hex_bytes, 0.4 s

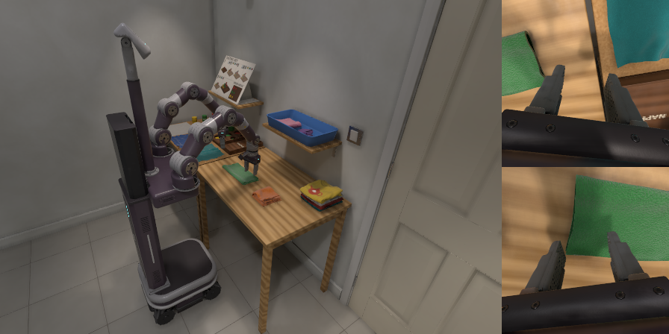R 18 879 1461, -4 100 5, -80 -6 60, 56. L -177 830 1723, 3 100 1, -19 0 98, 52. Base. Camera 951, 1 50 86, 100 -2 0

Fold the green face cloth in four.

86783485D7EA7F2AFC68B90A8E879C7F47E050A728800800800
